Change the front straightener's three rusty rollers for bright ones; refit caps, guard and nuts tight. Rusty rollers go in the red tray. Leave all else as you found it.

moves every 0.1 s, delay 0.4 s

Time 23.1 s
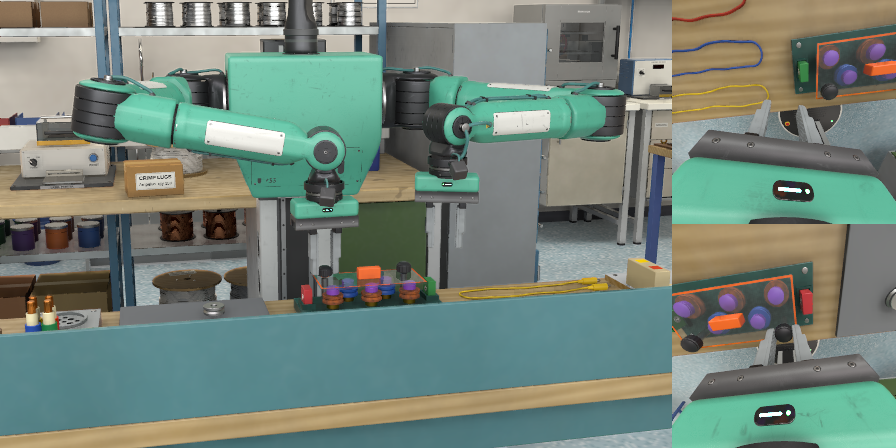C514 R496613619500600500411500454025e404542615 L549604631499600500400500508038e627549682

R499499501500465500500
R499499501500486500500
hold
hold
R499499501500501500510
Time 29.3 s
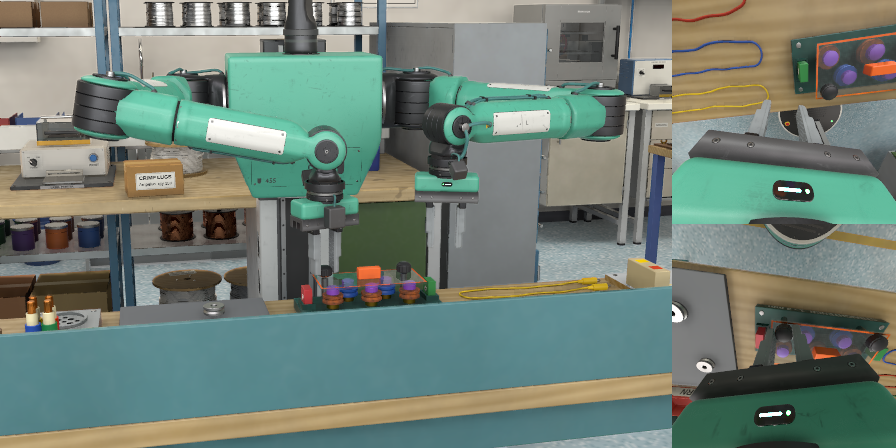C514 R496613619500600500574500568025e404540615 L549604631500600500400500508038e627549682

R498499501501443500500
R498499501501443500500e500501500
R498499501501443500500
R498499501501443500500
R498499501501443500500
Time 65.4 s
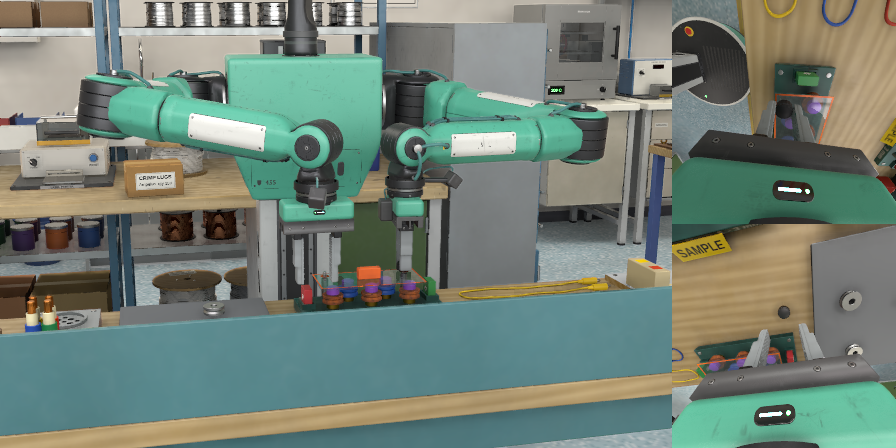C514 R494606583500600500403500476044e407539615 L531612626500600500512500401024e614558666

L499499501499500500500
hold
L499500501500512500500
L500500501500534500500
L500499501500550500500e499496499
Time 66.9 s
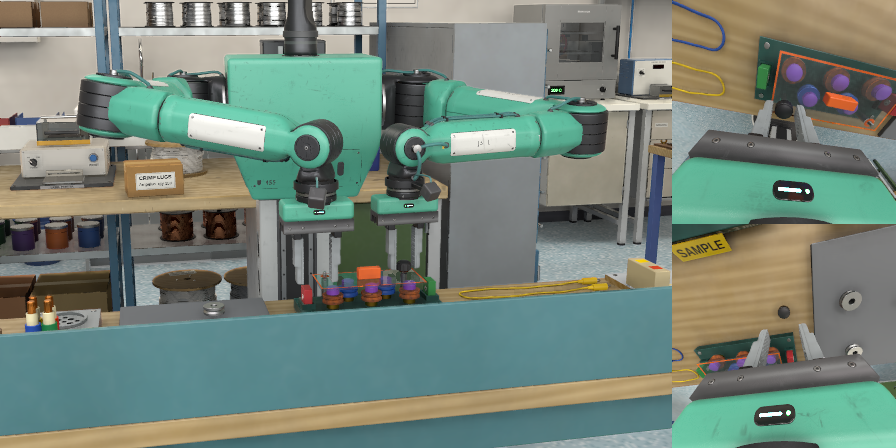C514 R494606583500600500403500476044e407539615 L531613626500600499400500495032e614555666

L499499501500557500500
L499499501500557499500e499495498
L499499501499556499500
L499499501500557500500
L500499501500556500500
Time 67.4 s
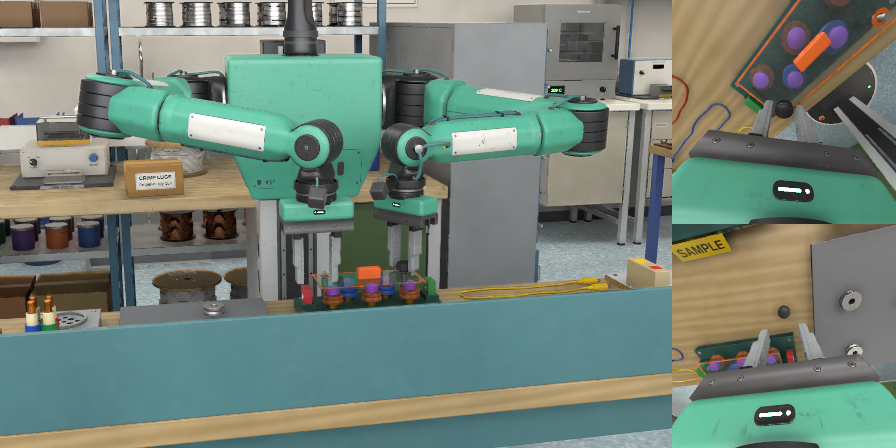C514 R494606583500600500403500476044e407539615 L531613626500600500443500582032e615554666

L500499501500556500500e499496499
L500499501500557500500
L499499500500557500500
L499499501500556500500
L499499501500557500500e498497498
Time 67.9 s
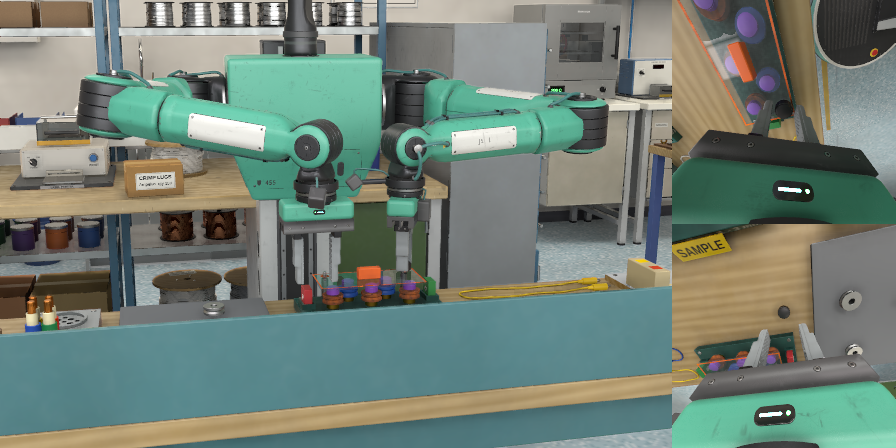C514 R494606583500600500403500476044e407539615 L531613626500600499539500592032e615552666

L499499501499557500500
L499499501499556500500
L500499501500556500500e499497499
L500499501500557499500
L500499501500556500500
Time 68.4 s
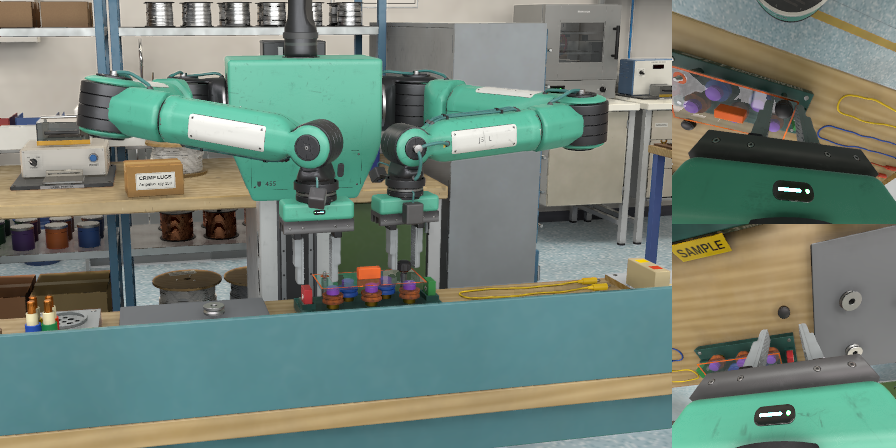C514 R494606583500600500403500476044e407540615 L531613626500600500599500514032e614551666

L499500501500544500500
L500499501500523500500
hold
hold
hold
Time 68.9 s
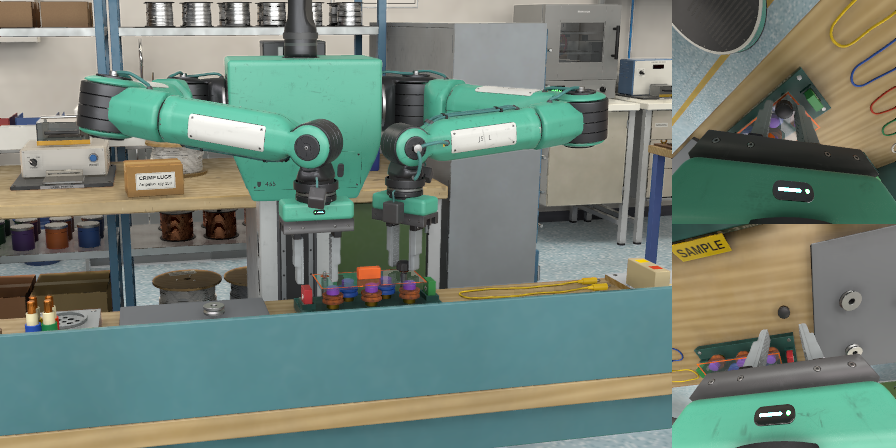C514 R494606583500600500403500476044e407540615 L531613626500600500569500428032e614550666

L499499501500500500467
hold
hold
hold
L499500501499487500500
L499500501500466500500e499500499
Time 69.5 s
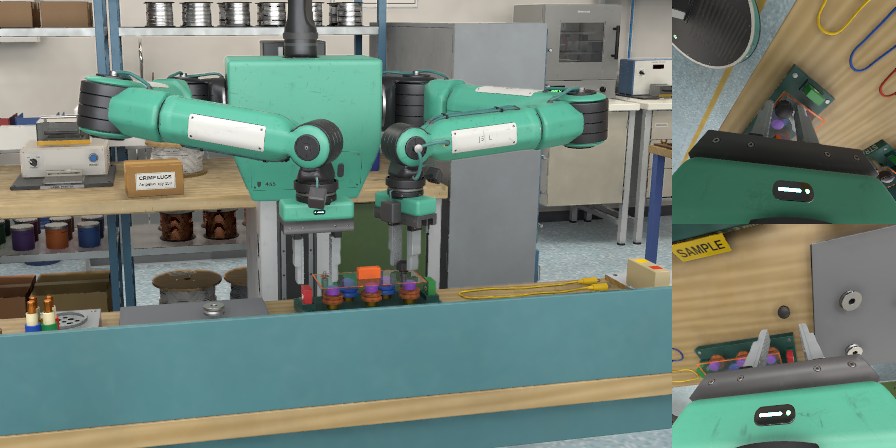C514 R494606583500600500403500476044e407540615 L531612626500600500565500424025e615550666

L499499501500450500500
L499499501500444500500
L499500500500444500500e499503499
L499499500500444500500
L500499500500443500500
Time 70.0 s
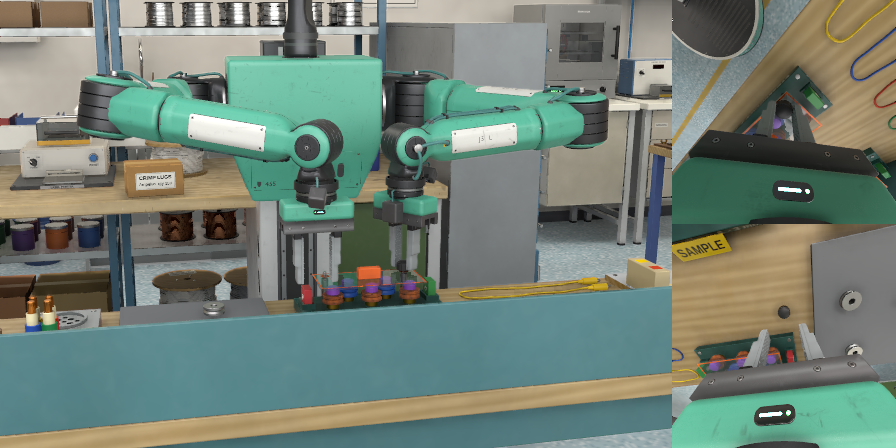C514 R494606583500600500403500476044e407539615 L531612626500600500585500447025e614550666

L500500500500443500500e499502499
L500500500499443500500
L500500501499443500500
L500500501500443500500
L500500501500443500500e500503500
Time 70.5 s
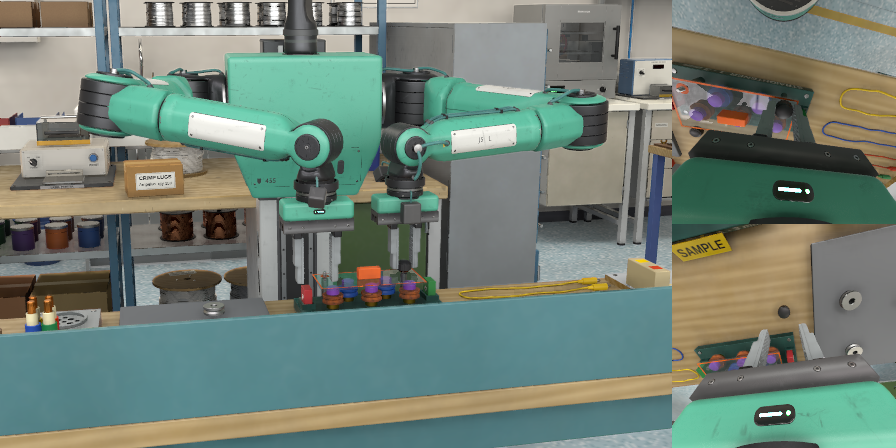C514 R494606583500600500403500476044e407539615 L531612626500600500590500544025e614551666

L500500501500443500500
L500500501500444500500e500502500
L500500501499444500500
L500500501499443500500
L500500501500443500500e499502499
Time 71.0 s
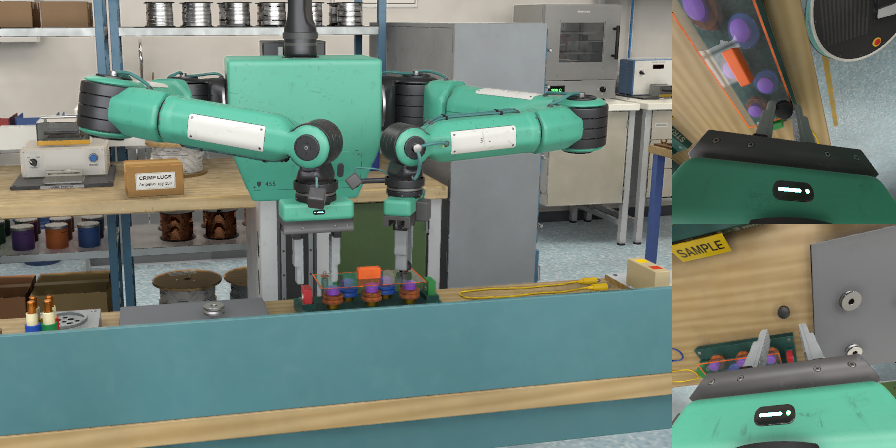C514 R494606583500600500403500476044e407539615 L531612626500600500509500600025e614553666

L500500501500443500500
L500500501499444500500
L500500501499444500500
L500500502500443500500e500502500
L500500502500443500500
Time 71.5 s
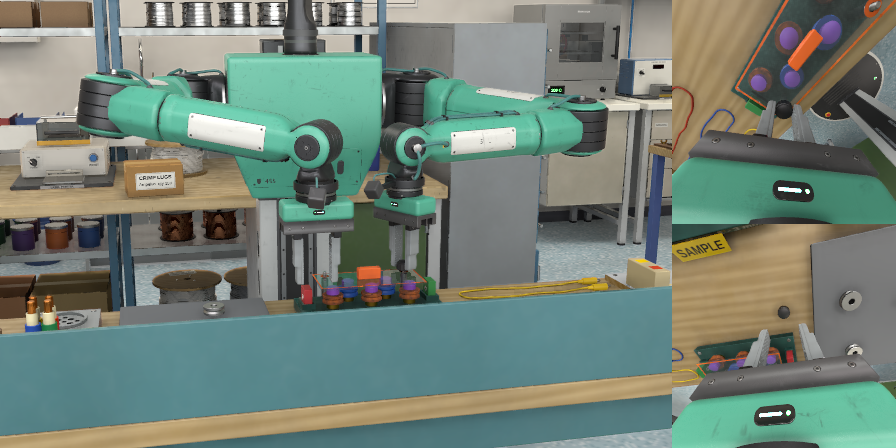C514 R494606583500600500403500476044e407539615 L531612626500600500420500561025e614554666

L499500502500443500500
L499500502500444500500
L499499502500444500500e500504500
L499499501499443500500
L499498501499443500500e500502500
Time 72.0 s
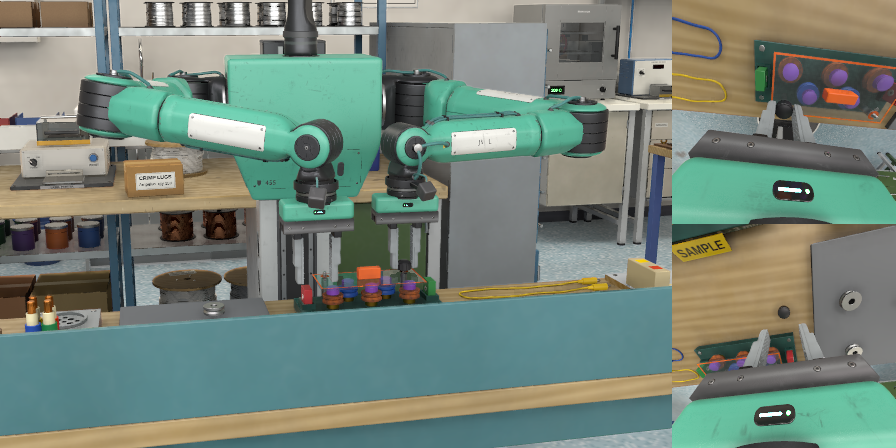C514 R494606583500600500403500476044e407539615 L531612626500600499407500464025e614555666

L499497501499444501500
L499497501500456501500
L499499501500477500500
L499499501
L499499501500499500500
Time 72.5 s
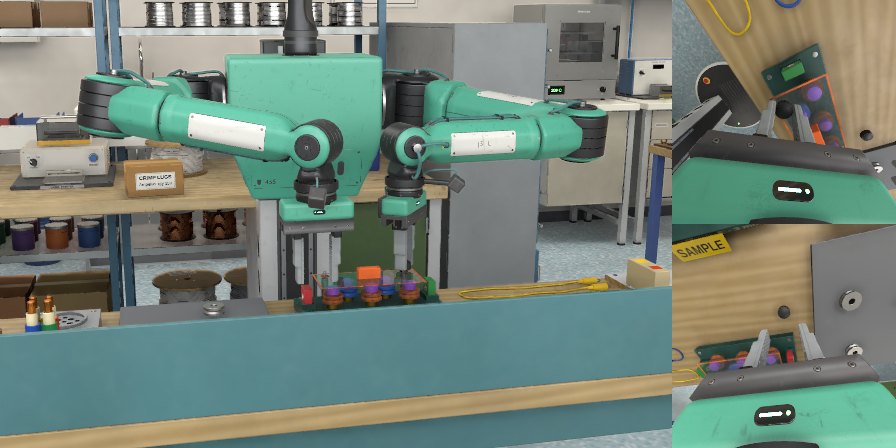C514 R494606583500600500403500476044e407539615 L531612626501600499481499402025e614557666

hold
hold
L500494501
L501489499e500492499
L508486491
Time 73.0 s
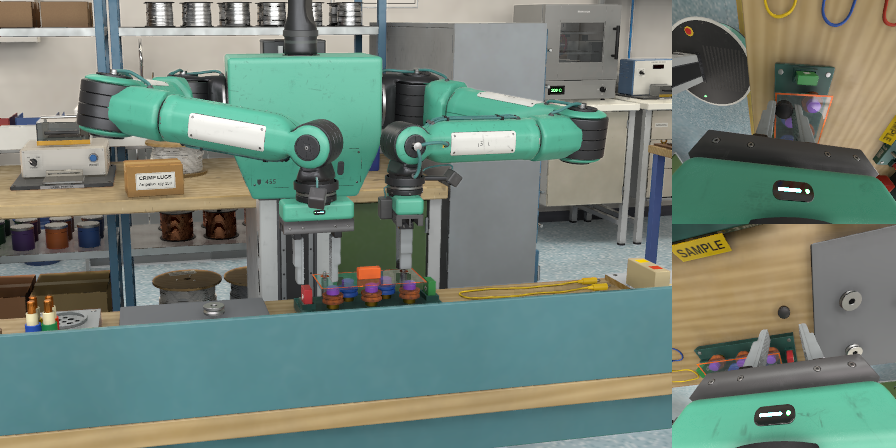C514 R494606583500600500403500476044e407539615 L531612626500600499512499401024e614558666

L517487480
L527491468
R500499502500501500512 L533496460
R503496505 L536501457
R506493511 L535506458e499501499
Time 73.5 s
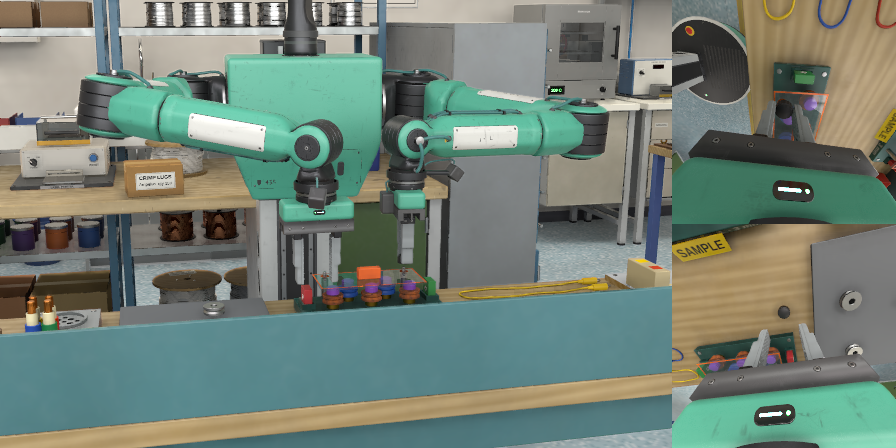C514 R494606583500600500403500476044e407539615 L533608623500600499512499401024e616555667

R514493522 L530519463e497504497
R520494533 L524531471
R526496541 L514537483
R528498544 L506534493
R529501546 L501528499
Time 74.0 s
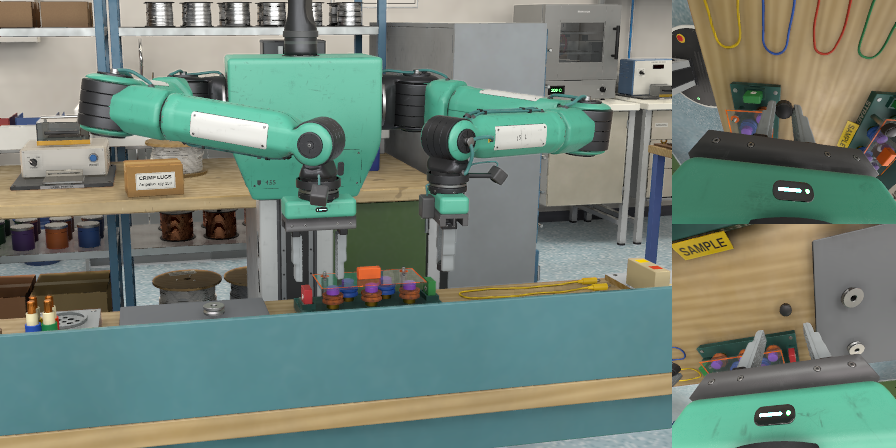C514 R496605586500600500403500477056e408538615 L551608603500600500512500401024e617555668

R526504543 L499522501
R521509535e522503499 L498515501
R514513524e516506499 L499508501
R507516512e508509499 L499503501
R501518505e503511499 L498501501
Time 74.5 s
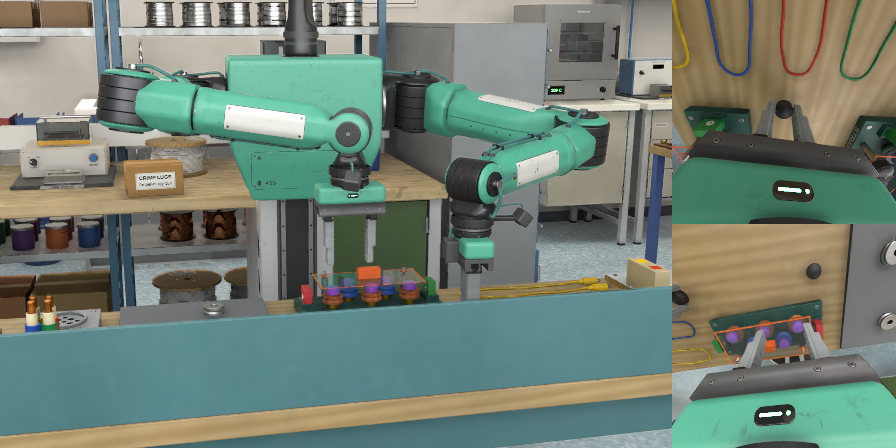C514 R510604608500600500403500477056e419537614 L557625596500600500512500401024e615562668

R499513501
R499507500
hold
hold
R499499500499500500460
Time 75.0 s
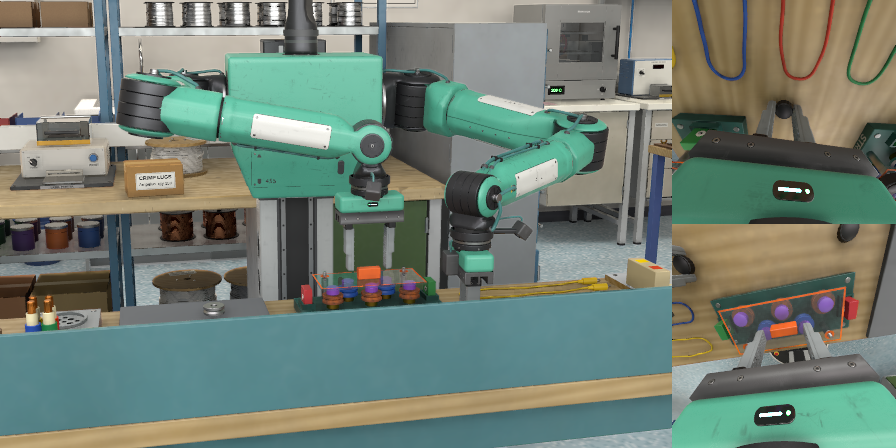C514 R515612616500600500403500477056e423540614 L556628596500600499512499401024e615562668

R499499501499500500460
R499500501500500500460
R498499501500500500490
R498499500500500499490
R499499500500500499490
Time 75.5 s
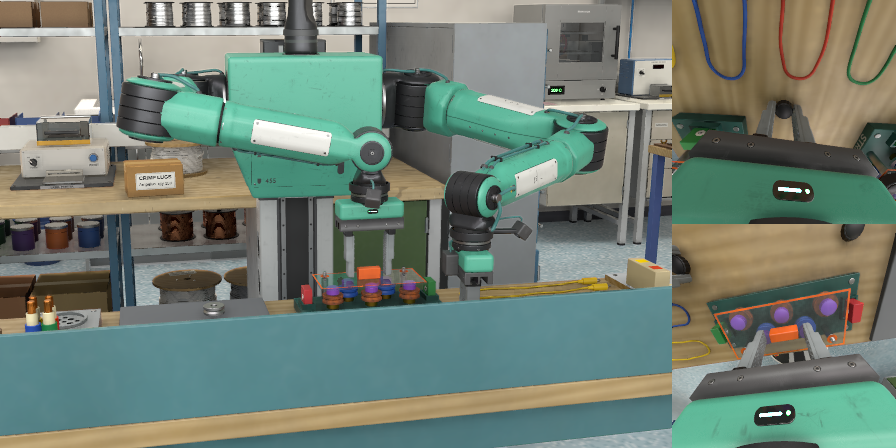C514 R515613616500600500403500477039e423540614 L556628596500600499512499401024e615563668

hold
hold
R499500501
hold
hold
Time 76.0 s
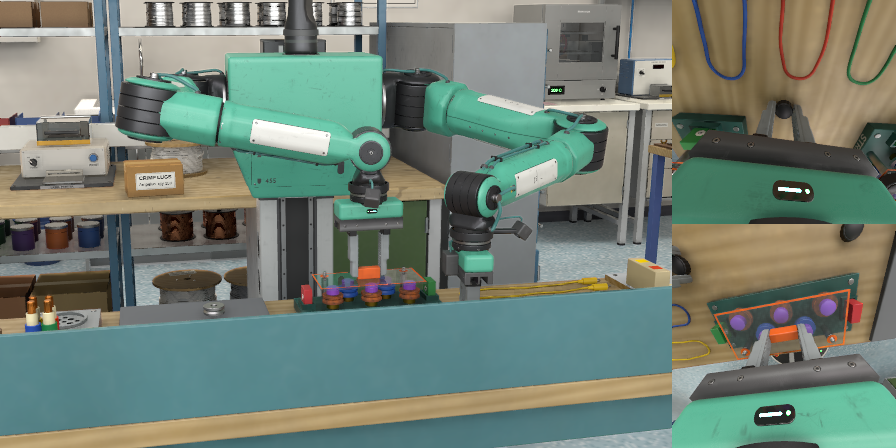C514 R515613616500600500403500477039e423541614 L556628596500600499512499401024e615563668

L499501502500500500510
hold
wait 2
R499497501
R499493501
R498488501500502500500 L499494501
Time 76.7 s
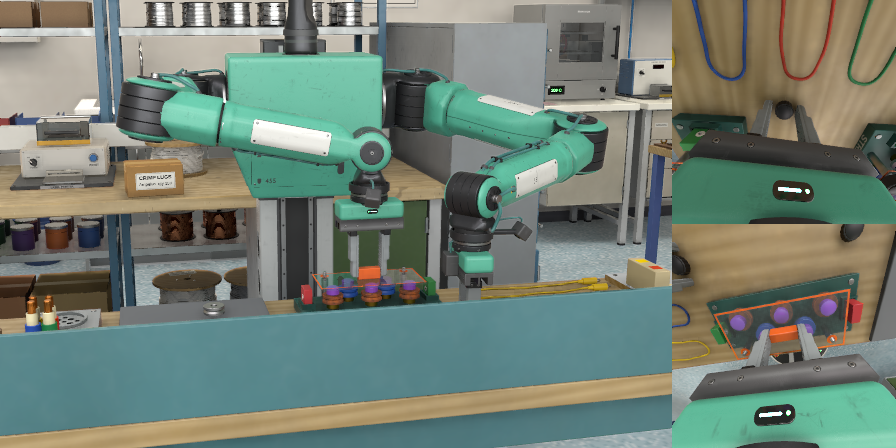C514 R515613616500600500403500477039e423540614 L557629596500600500512500401034e615563668

R496484501500506500500 L499487501
R487484499500511500500 L498476501499504500500
R472486496500516500500 L496463503499511500500
R459489494500518500500 L488455508500516499500
R452494493500518500500 L477456517500519499500
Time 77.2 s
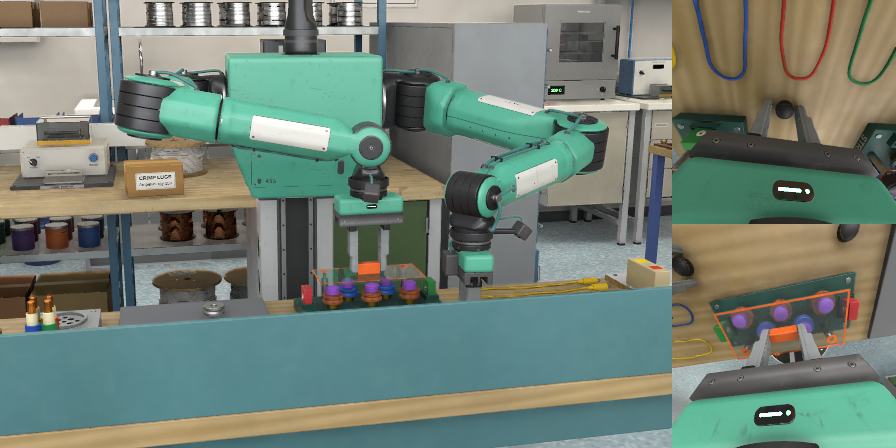C514 R515609616500600500402500480039e422538614 L557627596500600500512500401034e615562668

R449497493500518500500e454496507 L467467525500520500500e495485492
R450499493500519500500e453496510 L460483532501520500500
R451499493500519500500 L459501533501520500500
R451499492501518501500 L464516529500520500500
R450499492500518501500 L475523520500518500500
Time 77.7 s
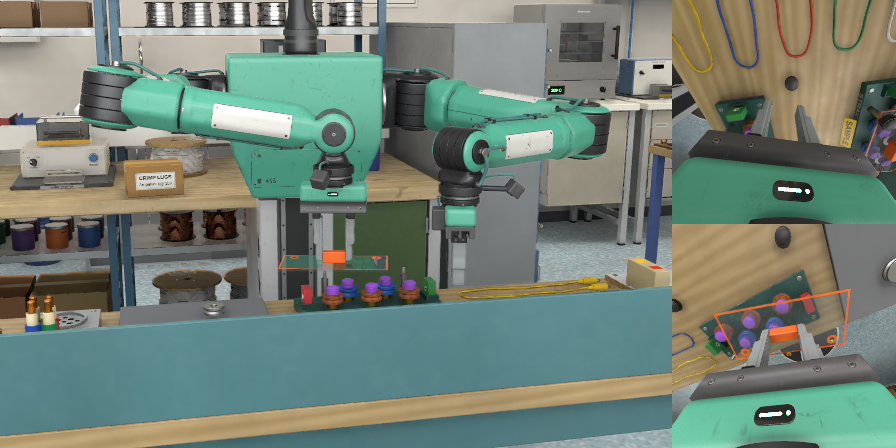C514 R495605612501600500401501511039e402535616 L548608602500600498484498401034e615554667

R451499492500518500500 L487523510500515500500
R451499493500518500500e459501519 L496518504500510500500
R451499493500518500500e460501521 L500511502
R451499493500518501500e463501522 L501505501
R451500493500518501500e463503524
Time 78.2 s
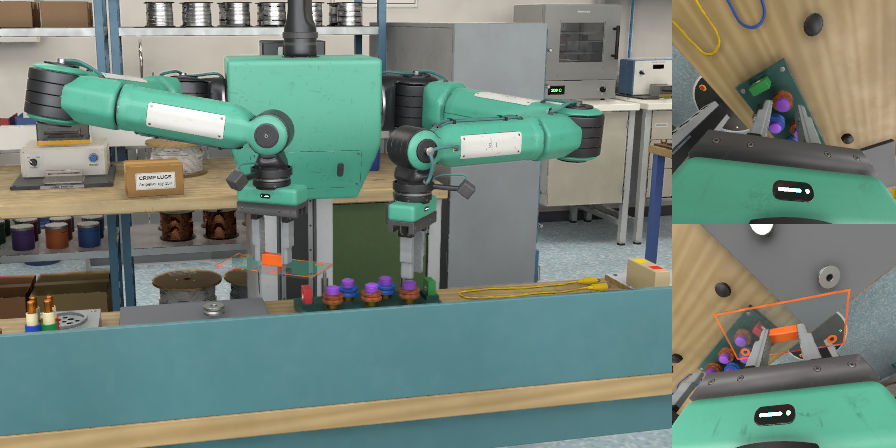C514 R470605608501600500410501543039e378535624 L533614614500600499453499412034e611558663

R451501493500519500500e466504525
R452502493500518500500
R454509493500518500500
R458519494500518501500
R468527496500518501500
